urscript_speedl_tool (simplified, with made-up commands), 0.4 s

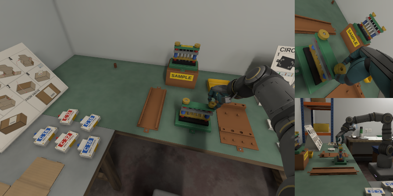R 266 411 397, -1 100 -2, -23 2 97, 12, tips 11 22 104, 13 57 105, 5 36 56. Base. Camera 1345, 0 69 73, 100 0 0

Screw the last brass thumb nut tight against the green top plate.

speedl(in_tool([0.000, -0.002, -0.001, -0.01, 0.01, 1.87]), a=5)
rq_move(255)
set_thumb([0.002, -0.003, 0.002])
set_index([0.000, 0.000, 0.000])
set_middle([0.000, 0.000, -0.004])
set_base([0.000, 0.000, 0.000])
